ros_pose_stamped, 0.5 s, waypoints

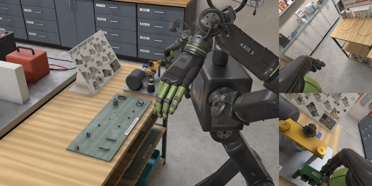R 122 -700 103, 2 1 -100, 89 -46 2, 0, tips 14 41 124, 22 53 126, 5 54 125, -10 43 56, -22 42 51. L 269 415 508, 0 1 -100, -77 -64 -1, 96, tips 15 12 123, 21 -106 124, 4 -106 125, -13 -107 122, -28 -104 102. Base. Camera 385 1085 939, -3 -86 -51, -100 5 -1
right_pose: {position: {x: 0.1224, y: -0.7005, z: 0.1034}, orientation: {x: 0.853, y: 0.521, z: 0.011, w: 0.002}}
right_gripper: {position: 0.0000}
right_thumb: {thumb_x: 0.0135, thumb_y: 0.0415, thumb_z: 0.1243}
right_index: {index_x: 0.0224, index_y: 0.0530, index_z: 0.1259}
right_middle: {middle_x: 0.0051, middle_y: 0.0538, middle_z: 0.1247}
right_ring: {ring_x: -0.0099, ring_y: 0.0430, ring_z: 0.0556}
right_little: {little_x: -0.0217, little_y: 0.0417, little_z: 0.0511}
left_pose: {position: {x: 0.2690, y: 0.4149, z: 0.5084}, orientation: {x: -0.906, y: 0.424, z: 0.001, w: 0.004}}
left_gripper: {position: 0.0960}
left_thumb: {thumb_x: 0.0150, thumb_y: 0.0120, thumb_z: 0.1231}
left_index: {index_x: 0.0211, index_y: -0.1056, index_z: 0.1242}
left_middle: {middle_x: 0.0040, middle_y: -0.1062, middle_z: 0.1253}
left_ring: {ring_x: -0.0125, ring_y: -0.1069, ring_z: 0.1215}
left_little: {little_x: -0.0281, little_y: -0.1044, little_z: 0.1022}
base: {forward: 0.0000, left: 0.0000, turn_left: 0.000}

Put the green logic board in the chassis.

right_pose: {position: {x: 0.1216, y: -0.7020, z: 0.0925}, orientation: {x: 0.854, y: 0.520, z: 0.015, w: -0.004}}
right_thumb: {thumb_x: 0.0162, thumb_y: 0.0636, thumb_z: 0.1151}
right_index: {index_x: 0.0205, index_y: 0.0405, index_z: 0.1200}
right_middle: {middle_x: 0.0053, middle_y: 0.0440, middle_z: 0.1192}
right_ring: {ring_x: -0.0101, ring_y: 0.0425, ring_z: 0.0560}
right_little: {little_x: -0.0211, little_y: 0.0408, little_z: 0.0519}
left_pose: {position: {x: 0.2689, y: 0.4149, z: 0.5085}, orientation: {x: -0.906, y: 0.424, z: 0.000, w: 0.004}}
base: {forward: -0.0001, left: 0.0000, turn_left: 0.000}
